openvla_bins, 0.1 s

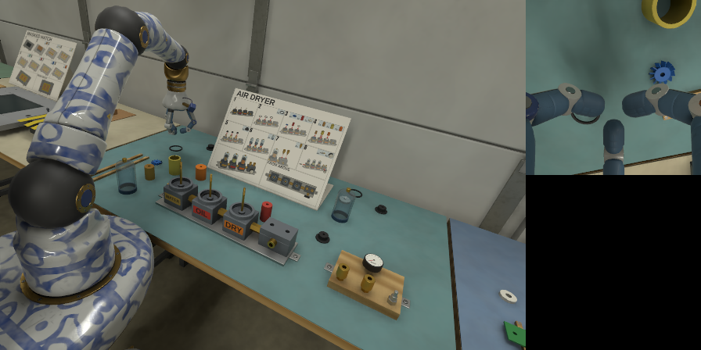R -300 -148 1015, -13 87 47, -96 2 -30, 17, tips 0 -17 133, 14 9 133, -14 9 133. Base. Camera 510, 13 -87 -48

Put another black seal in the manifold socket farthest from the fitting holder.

118 124 141 131 117 123 32 128 128 128 128 128 128 128 128 128 128 128 128
